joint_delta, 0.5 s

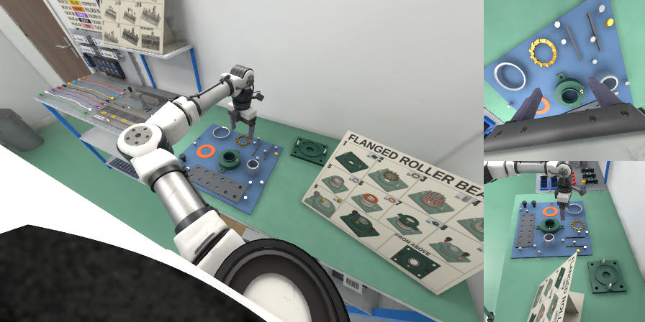R joints -73 98 86 88 -98 -94 2, 730 271 986, 0 0 -100, -29 -96 0, 90. Torso joints 649. Base. Head 26 50. Camera 239 34 1436, 58 28 -77, 44 -90 0

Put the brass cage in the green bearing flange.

R591437548339561550654500 T499 B500500500 E499500
